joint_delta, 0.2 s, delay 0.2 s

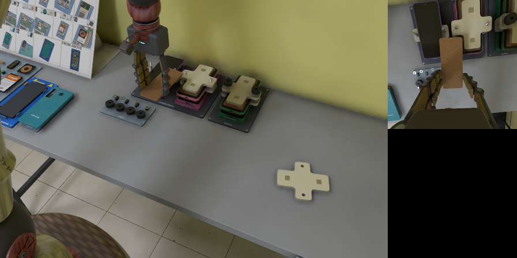R joints -19 20 27 89 0 44 15, 588 187 105, -1 -1 -100, 7 -100 1, 57. Torso joints 195. Base. Camera 23 -338 744, 56 39 -73, 56 -83 -2

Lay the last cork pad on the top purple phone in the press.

R479620450355506567477497 B500500500
